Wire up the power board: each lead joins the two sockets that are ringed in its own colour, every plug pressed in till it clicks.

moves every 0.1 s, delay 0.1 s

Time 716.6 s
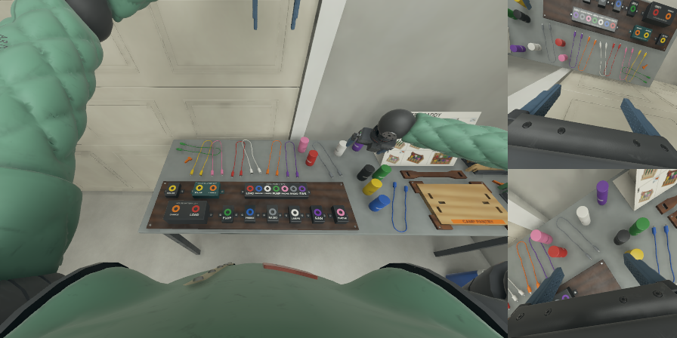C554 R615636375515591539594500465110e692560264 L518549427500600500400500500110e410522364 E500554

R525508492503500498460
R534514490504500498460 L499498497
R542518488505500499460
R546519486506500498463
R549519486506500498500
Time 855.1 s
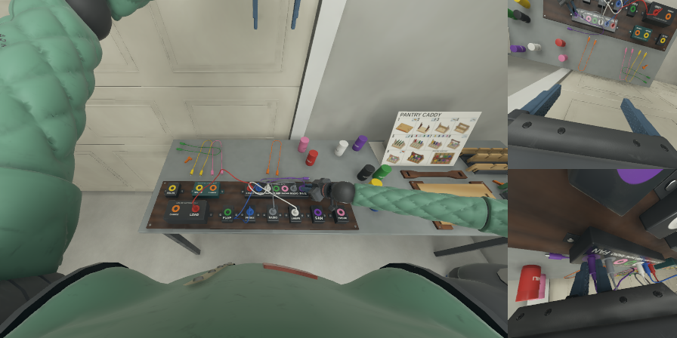C554 R562690359451571551429501430021e684592271 L518549427500600500400500500110e410521364 E500554

hold
hold
R500496498499499499500
R501490496497498498500
R503482494495496495500
R505476492493494492500
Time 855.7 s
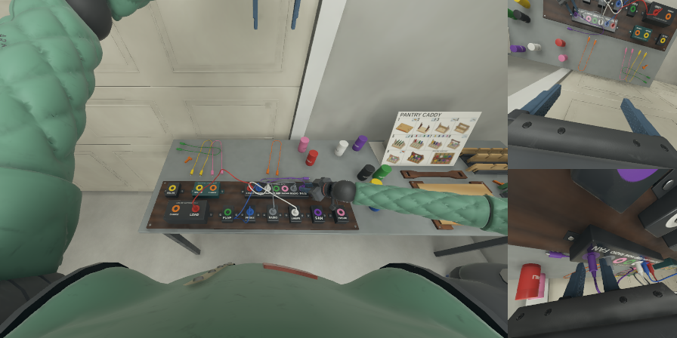C554 R562688358451572549430500429027e684590272 L518549427500600500400500500110e410521364 E500554

R506471493491492490500
R506470494490491489500
R503471498490490488500
R500472503490490487500
R498473508490490486500
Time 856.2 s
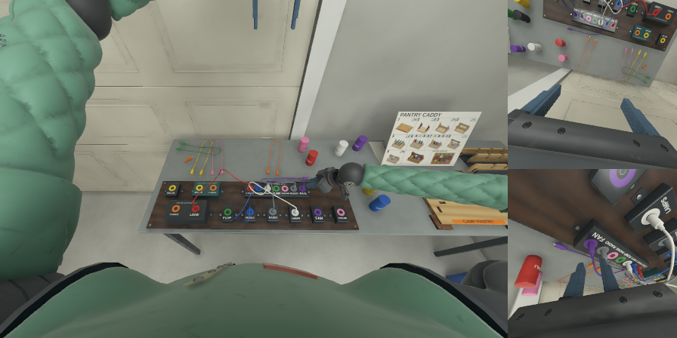C554 R566673356461588528442500419027e685575281 L518549427500600500400500500110e410521364 E500554

R498476512491490486500e485490539
R496479516492490486500
R496482518492490485500
R496488519493490485500
R495494520493491485500
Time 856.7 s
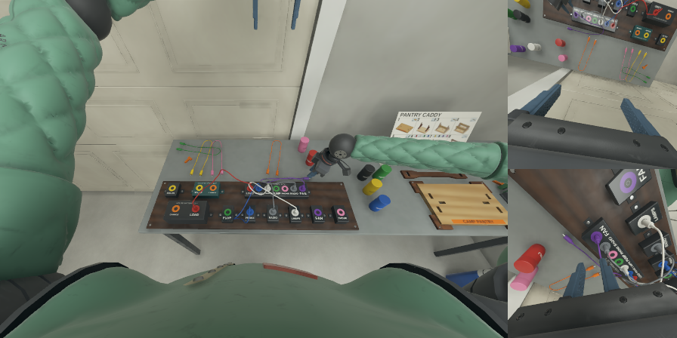C554 R565663364481598509457500410027e677571300 L518549427500600500400500500110e411521364 E500554

R496502520494491484500
R496508518495490484500
R497514516495490484500
R497518513496491485500e465506541
R497521511497491485500e464506539
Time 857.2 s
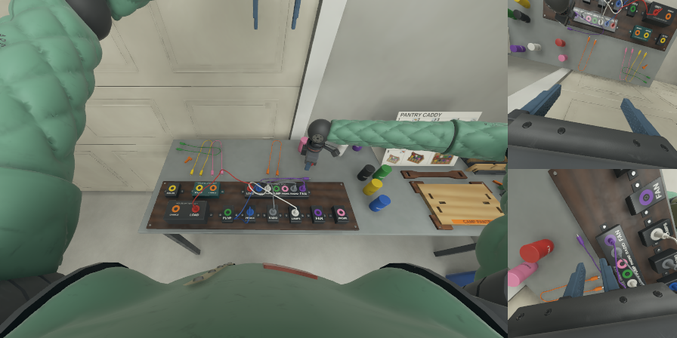C554 R564666373506600498472500404027e666572317 L518549427500600500400500500110e411521363 E500554

R497522511497490484500
R497525510497490483500
R497527508498490484500
R498529505499491485500
R499529503500492487500
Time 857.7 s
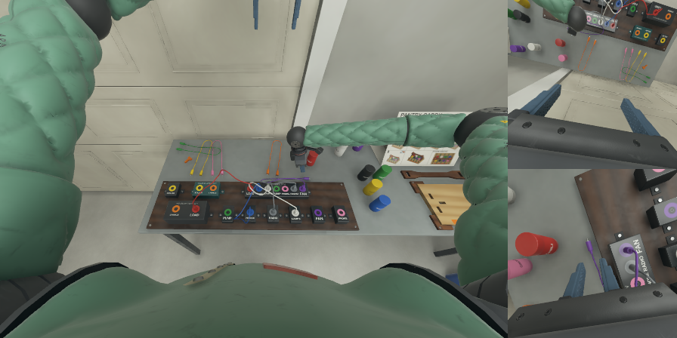C554 R563681379537593496491500400027e646577336 L518549426500600500400500500110e411521363 E500554

R499524501500494490500
R499517499500496492500
R499510498
R499503498501499498500e491502506
hold
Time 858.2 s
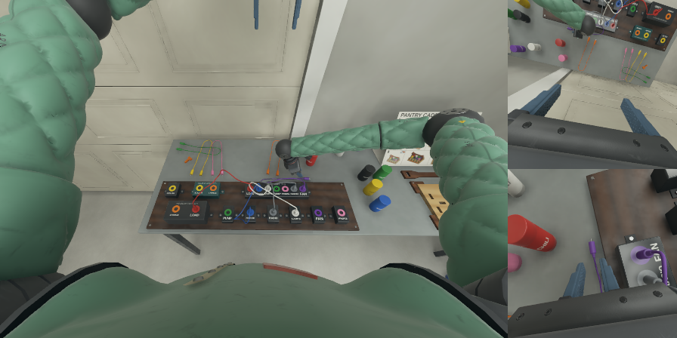C554 R563692379550587499499500400027e638582340 L518549426500600500400500500110e411521363 E500554

hold
R500500499
R506503500
R513506500500501500500
R519509499500502500500
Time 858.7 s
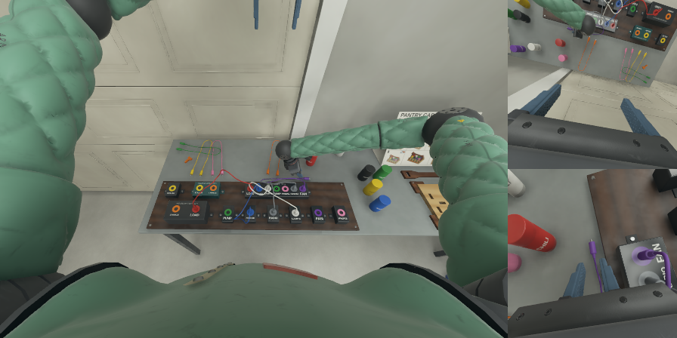C554 R565693380550587500499500400027e640581340 L518549426500600500400500500110e411521363 E500554

R520511499500502500500
R515511499
R509510499500501500500
R504509500
R501509502
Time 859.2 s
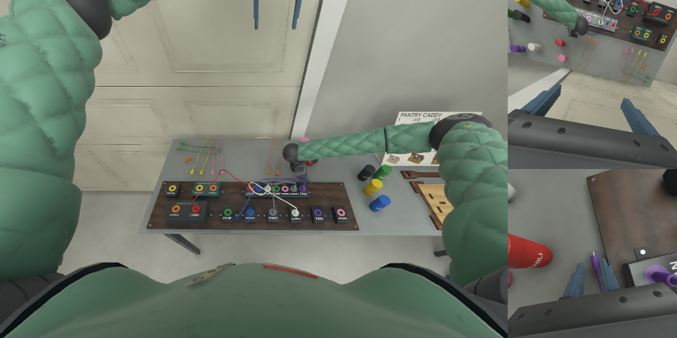C554 R572699380550587498496500400027e642584337 L518549426500600500400500500110e411521363 E500554

R500509503
R500508503
R499504501
hold
hold
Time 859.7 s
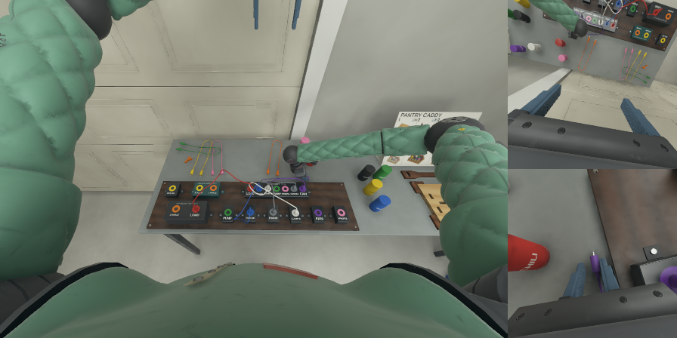C554 R573703381550587498496500400027e641586337 L518549426500600500400500500110e411521363 E500554

hold
R499500499500500500473
hold
hold
hold
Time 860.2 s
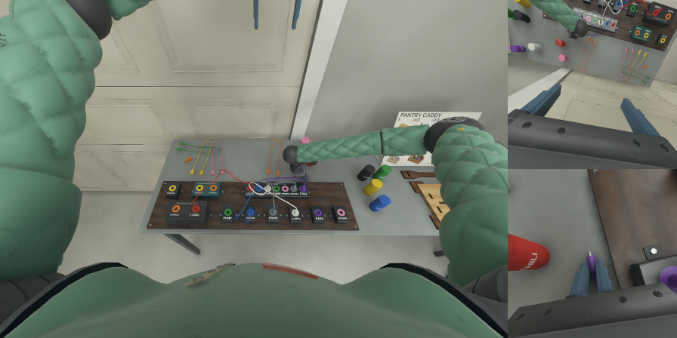C554 R573703382550587498496500400013e641586337 L518549427500600500400500500110e411521363 E500554

R499498499
R499492499500500503500
R499484499500500506500e510492495
R500473498501500510500e519484490
R500465496501500514500
R500461491500500517500
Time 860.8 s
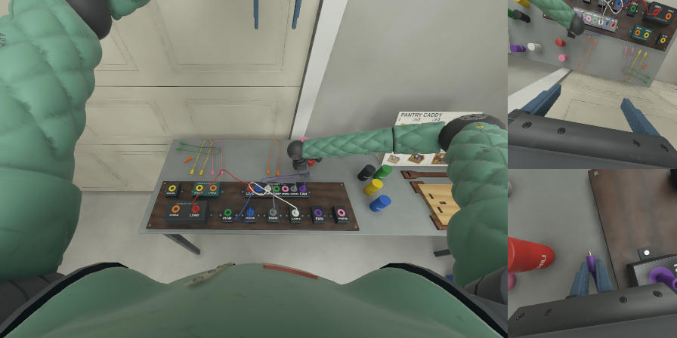C554 R573693381538593499496500400013e650579331 L518549426500600500400500500110e411521363 E500554

R500460488500499519500
R500462484501499519500
R499463481501500520500e534484464
R499465480500500520500
R499465480500500520500
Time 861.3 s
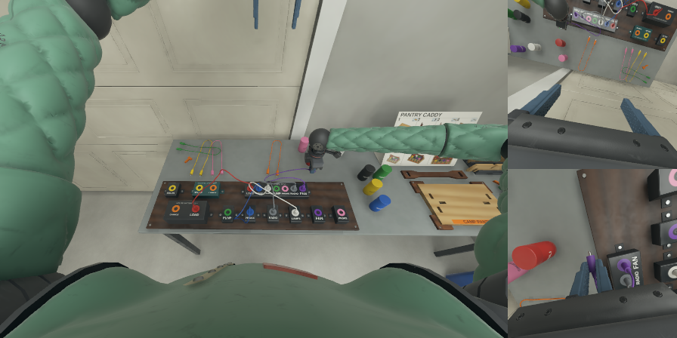C554 R573676374507600500497501400013e666572316 L518548426500600500400500500110e411521363 E500554

R500469477500500519500
R500471476500500519500
R500476473500499520500
R500480471500499520500
R500487468500500519500
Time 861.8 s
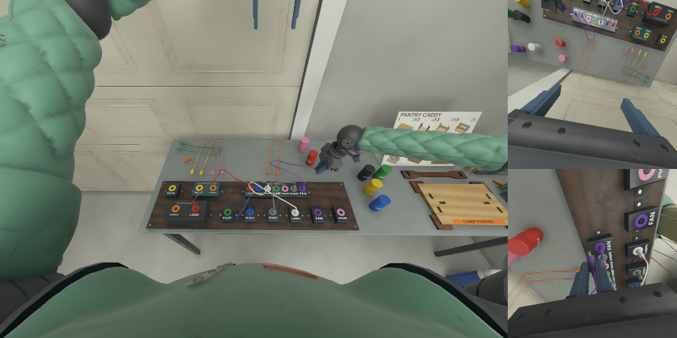C554 R573661361469595500498500400013e684566287 L518549427500600500400500500110e410521364 E500554

R500492465501500519500
R500498462500499519500
R500500461500499520500
R500502461500500520500
R500504461500500519500
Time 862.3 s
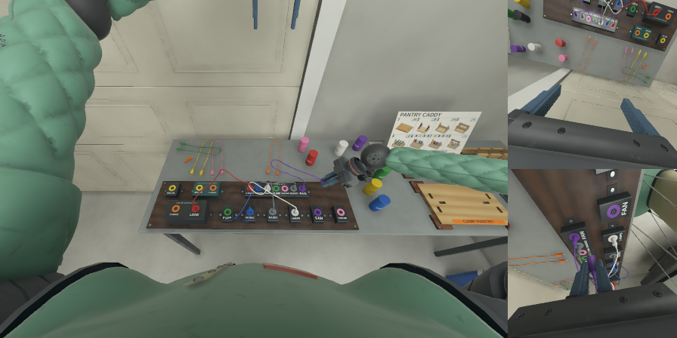C554 R574660344441581501499500400013e691564268 L518549427500600500400500500110e410521364 E500554

R500508463500499519500
R500512466500499519500
R500519476500500517500
R500525485501500515500
R498523493501500510500e496515513
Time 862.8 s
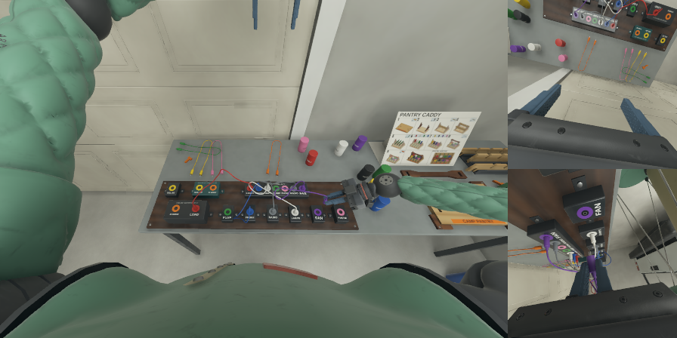C554 R574667328418557501499500400013e694564254 L517549427500600500400500500110e410521364 E500554

R498518497500500506500e496513514
R498508499500500503500e497509510
Re498505507
hold
hold
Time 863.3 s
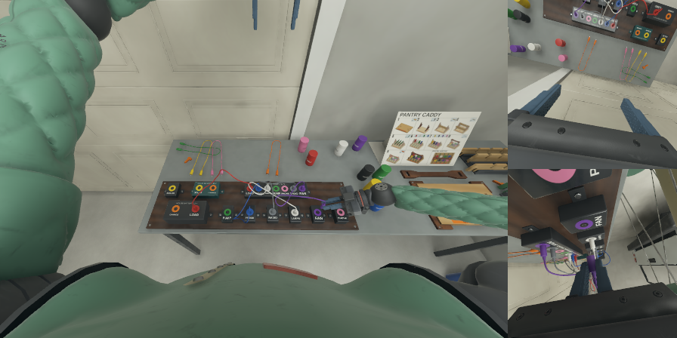C554 R574674327413550501499500400013e693568256 L517549427500600500400500500110e410521364 E500554

hold
R499505499
R499512499
R499517499
R499517500
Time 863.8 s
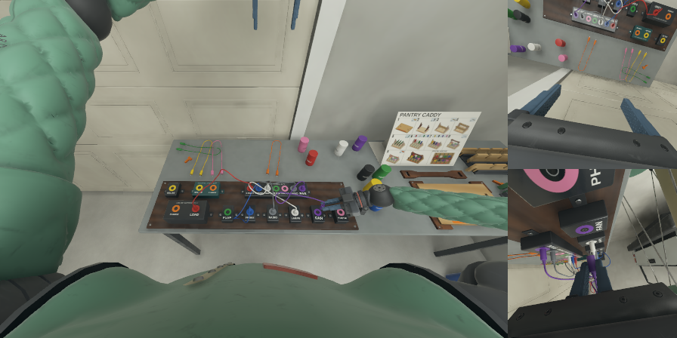C554 R574677327413550501499500400013e693569258 L518549427500600500400500500110e410521364 E500554

R500518499
R499517498500500499500
R499514498
R499510499
R500508500
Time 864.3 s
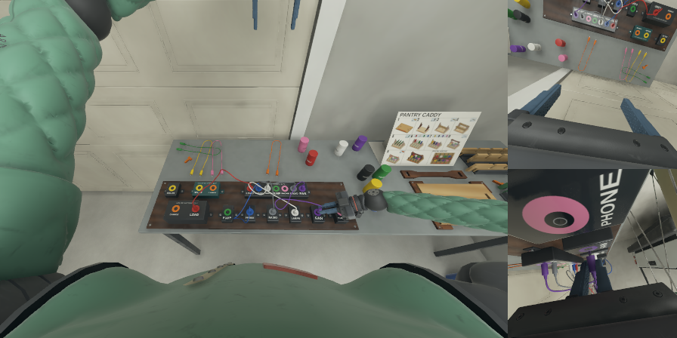C554 R574687327414550501499500400013e691575262 L517549427500600500400500500110e410521364 E500554

R499508500
R499509499
R499510499
R499507499
hold
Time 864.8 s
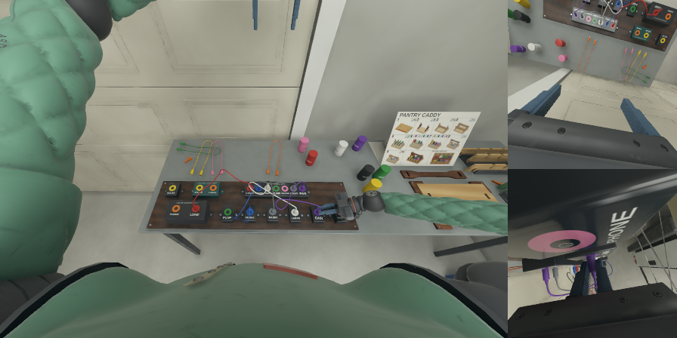C554 R574690328413549501499500400013e690578263 L518549428500600500400500500110e411522365 E500554

hold
R499502499
R499498499
R499497499
hold
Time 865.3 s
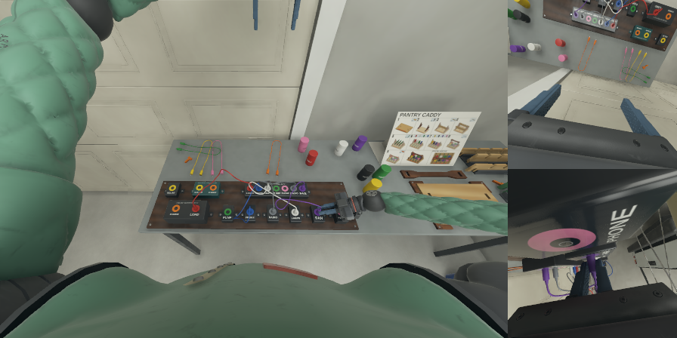C554 R574689327413550501499499400013e690577262 L518549428500600500400500500110e411522364 E500554

hold
hold
R499497499501500500514 L498498498500500500460
L499499498500500500460
L499499498500500500460
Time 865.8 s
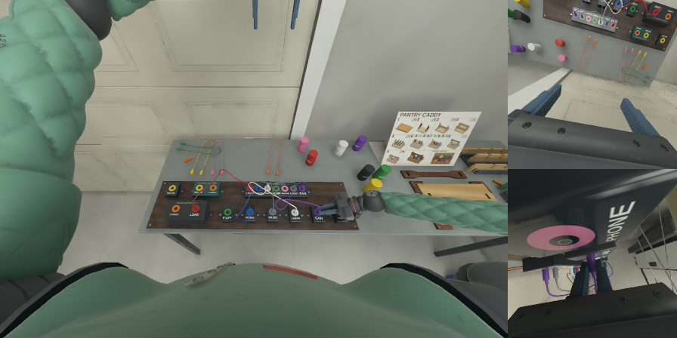C554 R574689327414550501499500400026e690577262 L517549427500600500400500500087e410521364 E500554

L499499498500500500460
L498498499500500500460
L498498499500500500479
hold
L499499498
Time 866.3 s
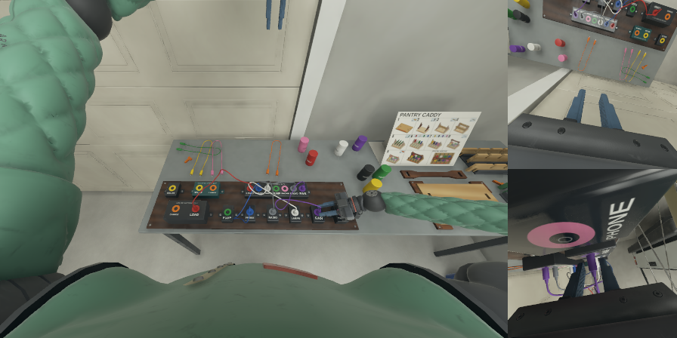C554 R574689327414550501499500400027e690577262 L517549427499600500400499500026e410521364 E500554

R500497499 L498499497
R502491499500501498500 L491501494e498496498
R505482499500503496500e504486497 L481503490500501499500e486491495
R508470500499505493500 L470504484500502499500e475494492
R507462501499507491500 L464506481500502500500e472504493
R499464504499508489500 L463507481500502500500
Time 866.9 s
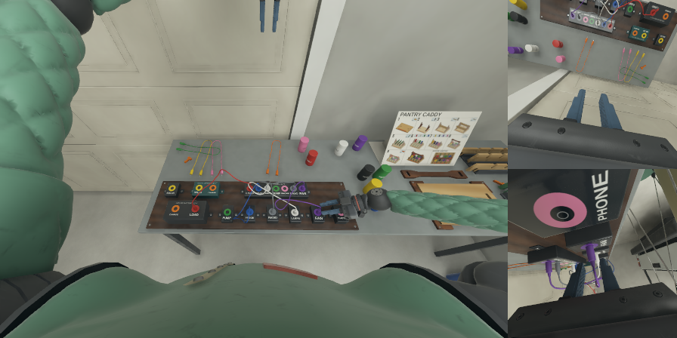C554 R576682327416555504495500400027e692570258 L511550424500600500400500502026e401518361 E500554

R489471508499508490500 L467507483500502500500
R484475512499508490500 L469508484500502500500
R481480513498508490500 L470508484500502500500
R478484513498507491500 L471506484
R474485513498507491500 L469506483499502500500
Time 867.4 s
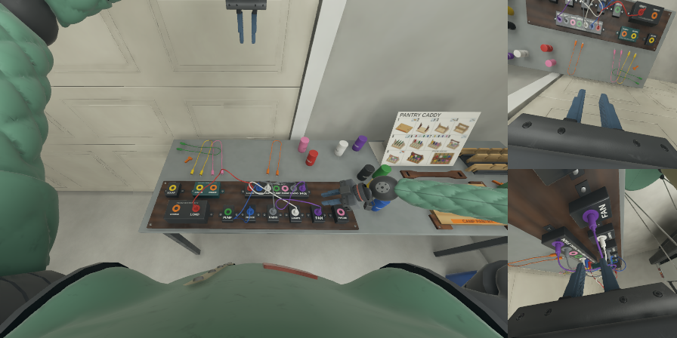C554 R572668332429569514481500402027e694563257 L495555416500600500400500505026e385522356 E500554

R471487514497508490500 L467506482499502500500
R466489517497510489500e487520543 L462507479500502500500e470507485
R463493519496511488500 L459508478500502500500e468507482
R459497522495511487500 L456510476500503500500e465510479
R455498526495512487500 L453511475500503500500
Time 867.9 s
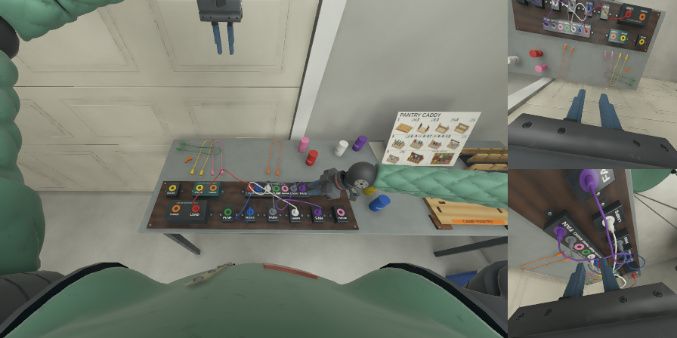C554 R555662342448583519464500407027e686572281 L475560405500600500400500509026e362526344 E500554

R452498528494513486500 L450511474500503500500
R452499526493513486500 L450512474499503500500
R454499525493512487500e445518576 L451511474499503500500
R453499525492512487500e440513574 L451511472500503500500e464511464
R454498525491512487500e436510569 L451510472500503500500
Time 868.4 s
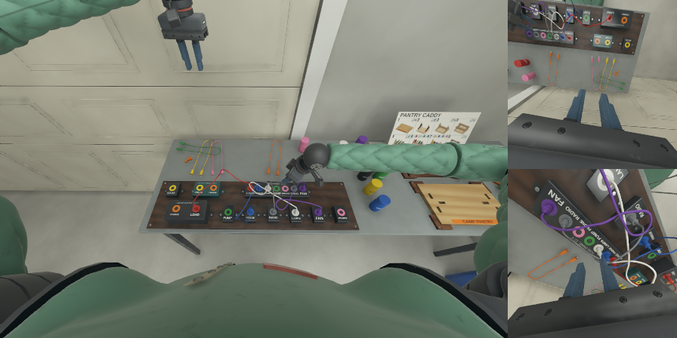C554 R531662356474595517444500417027e661583320 L450566392500600500401500515026e341532324 E500554

R454498524491512488500e434508562 L451510473500503500500
R454499525491512489500e432507556 L451511473500503500500
R454499526490512489500e431506550 L452511474500503500500
R456498526489512490500e432505542 L454510475499503501500
R455498526489512490500e431505537 L454511474499503501500
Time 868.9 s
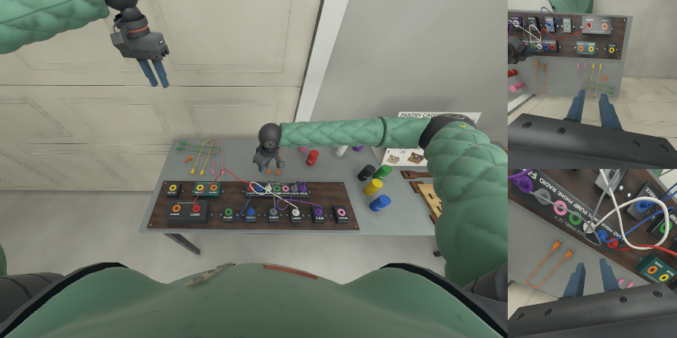C554 R508661370497600503428500431027e628586347 L425573378501600501402500520026e324538300 E500554

R456499525489512491500e430505532 L454511473500503500500
R456499525489512491500 L454510473500502500500
R455499526488512492500e427499526 L454509473500503500500
R456500525488512492500e428498521 L456510475500503500500
R458503525488512493500e429505515 L461509478500502501500
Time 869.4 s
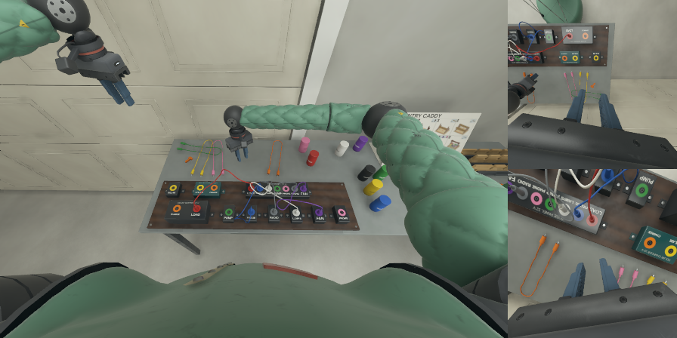C554 R486662383511598482415500447027e601587359 L402579366501600500403500525026e314543278 E500554

R460509523487512494500e430514508 L469507482500502501500
R463518522487512495500e428520503 L477504486
R466526521487511495500 L483502489500501500500
R468534519486512495500 L491501493
R473539515487512496500
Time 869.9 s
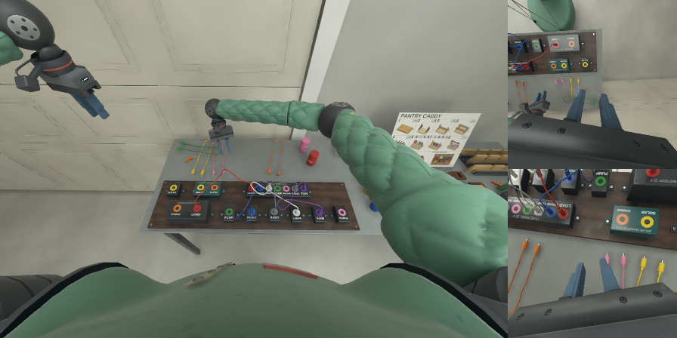C554 R463671397516587453405500469027e560595362 L386583358500600500404500528026e309546258 E500554

R483541509490510497500
R492539505492507498500
R499530501495504499500
R502519498498502500500
R503509498500501500500
